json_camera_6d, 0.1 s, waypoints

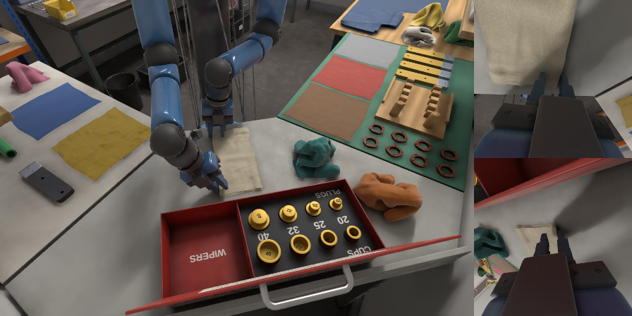R -49 78 714, 45 52 72, -88 39 28, 20. L -70 -86 854, -9 65 76, -99 5 -16, 30. Base. Camera 625, -2 -64 -77
{"right": {"position": [-0.049, 0.078, 0.714], "rotation": [0.137, 0.763, -0.631, -0.881, 0.385, 0.275], "gripper": 0.020}, "left": {"position": [-0.070, -0.086, 0.854], "rotation": [0.139, 0.763, -0.632, -0.986, 0.048, -0.159], "gripper": 0.030}, "base": [0.000, 0.000, 0.000]}

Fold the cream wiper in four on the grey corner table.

{"right": {"position": [-0.065, 0.054, 0.691], "rotation": [0.138, 0.763, -0.631, -0.880, 0.387, 0.275], "gripper": 0.020}, "left": {"position": [-0.070, -0.099, 0.839], "rotation": [0.141, 0.753, -0.642, -0.985, 0.043, -0.166], "gripper": 0.020}, "base": [0.000, 0.000, 0.000]}
